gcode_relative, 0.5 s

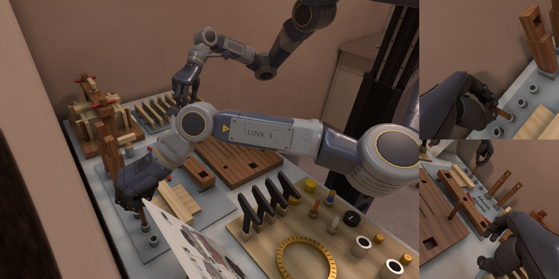R 484 -280 110, 14 13 -98, 78 60 19, 35, tips 15 22 125, 24 72 126, 6 72 125, -10 40 64, -21 38 58. L 711 94 105, 9 -1 -100, -99 11 -9, 3, tips 15 -37 124, 24 -52 125, 6 -57 125, -10 -40 63, -21 -39 57. Base. Camera 706 498 549, -29 -75 -59, -93 36 0

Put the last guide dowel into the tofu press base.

T1 G91 G1 X-3.2 Y-100.4 Z-20.9 A-0.1 B-1.0 C-17.2 S34.6
T1 M100 (ring) 0.0 -0.1 1.3
T1 M100 (little) -0.2 0.9 0.6
T2 G91 G1 X-43.4 Y-17.6 Z33.9 A0.1 B0.0 C-7.9 S0.0
T2 M100 (thumb) -0.1 2.3 1.2
T2 M100 (index) -0.2 -1.0 0.1
T2 M100 (ring) 0.1 0.2 -4.1
T2 M100 (little) 0.1 -0.1 -2.9
